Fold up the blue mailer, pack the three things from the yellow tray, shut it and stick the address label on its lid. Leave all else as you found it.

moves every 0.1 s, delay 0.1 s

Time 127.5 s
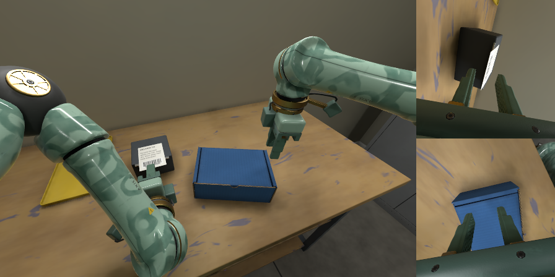C540 R543580331500600499494499400036e602534292 L461594326467526591491403524032e437528303 E500540

hold
hold
L498498510502500500500e495500500
L496497520504500501500e490501500
L494497522503500501500
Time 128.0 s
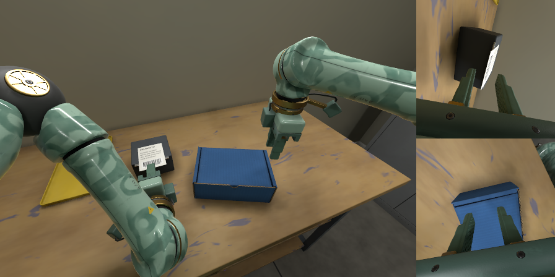C540 R543580331500600499494500400036e602534292 L461594327467525591491403523032e436528303 E500540

L493498519501500501484
L495499511495500498500
L498498505489500495469
L500497500487501495500
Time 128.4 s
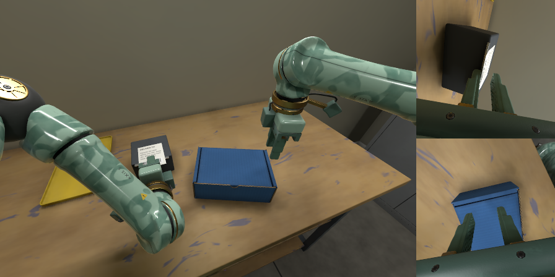C540 R543580331500600499494499400036e602534292 L459593335466525591491403524016e426530302 E500540

R500499499501500500500 L501495500489501496500
hold
L501498500499501499500
L500494501
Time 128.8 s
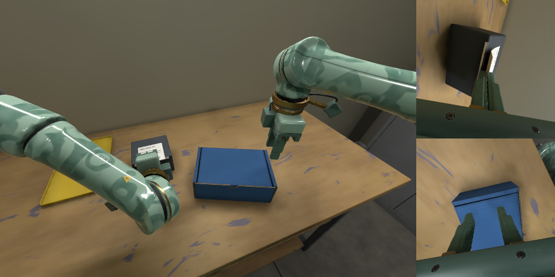C540 R543580331500600500494500400036e602534292 L458592336468541586486409538000e418528300 E500540

L500488503
L499483504
L499480504
L501475503499502499500
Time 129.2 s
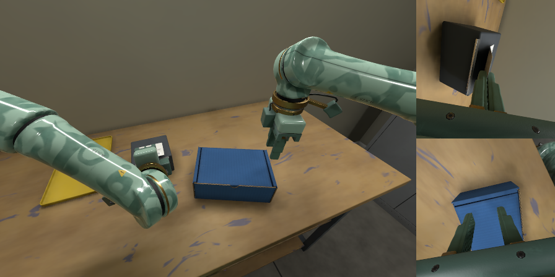C540 R543580331500600500494500400036e602534292 L458588337469541586486409538000e416525298 E500540

L504473501498506499500
L512477502498517500500e474491486
L521484503499530501500e462498481
L527491503499538501500e456502476
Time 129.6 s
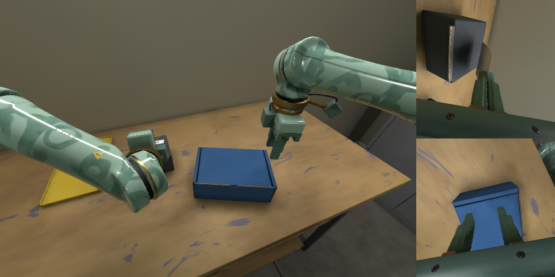C540 R543580331500600500494500400036e602534292 L460578338479543588490410542000e408519294 E500540

L530494501499541501500e459501473
L530495499499542501500e463500472
R500500500 L529495497499542501500e469500474
L528496497499542501500e480495480
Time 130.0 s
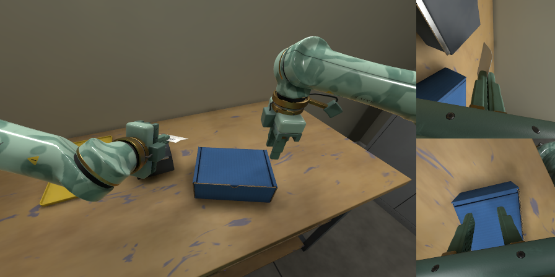C540 R543580330500600500494500400036e602534292 L473574339530545584517411542000e391519283 E500540

L527496495499542501500
L526497494498540501500
L526497495498539500500
L526498494498538501500
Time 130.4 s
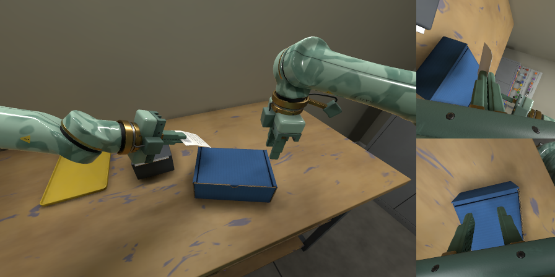C540 R543580331500600500494500400036e602534292 L485573338571548551541412525000e388515279 E500540

L527500493498536501500
L533504493498532501500
L537508493498526501500
L536510494499515500500
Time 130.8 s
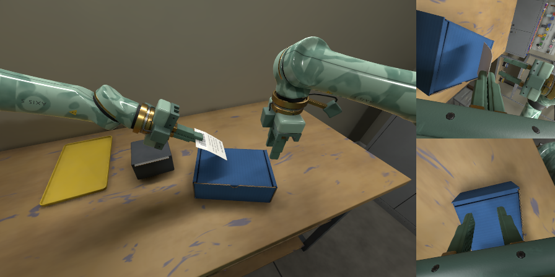C540 R543580331500600500494500400036e602534292 L497574336587550507550413503000e403512288 E500540

L531510495499505500500
L517506497
L505502499
hold
